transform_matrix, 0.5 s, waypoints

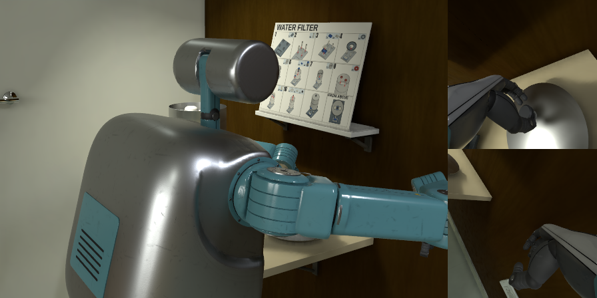R 686 -128 72, 0 0 -100, 93 36 0, 20, tips 16 23 106, 17 72 108, 6 43 74. L 624 291 57, 0 -1 -100, -84 -54 0, 41, tips 15 -19 125, 24 -75 125, 7 -75 125. Base. Camera -395 -864 618, 53 82 -23, 84 -54 1
right matrix: -0.364 0.932 -0.001 0.686 0.932 0.364 -0.004 -0.128 -0.003 -0.002 -1.000 0.072; gripper: 0.020; thumb: 0.016 0.023 0.106; index: 0.017 0.072 0.108; middle: 0.006 0.043 0.074
left matrix: 0.542 -0.841 0.001 0.624 -0.841 -0.542 -0.009 0.291 0.008 0.004 -1.000 0.057; gripper: 0.041; thumb: 0.015 -0.019 0.125; index: 0.024 -0.075 0.125; middle: 0.007 -0.075 0.125
base: 0.000 0.000 0.000

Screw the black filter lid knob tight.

right matrix: -0.364 0.932 -0.001 0.686 0.932 0.364 -0.003 -0.128 -0.003 -0.002 -1.000 0.072; middle: 0.006 0.044 0.073
left matrix: 0.996 -0.091 0.002 0.623 -0.091 -0.996 0.003 0.291 0.002 -0.003 -1.000 0.058; thumb: 0.015 -0.018 0.124
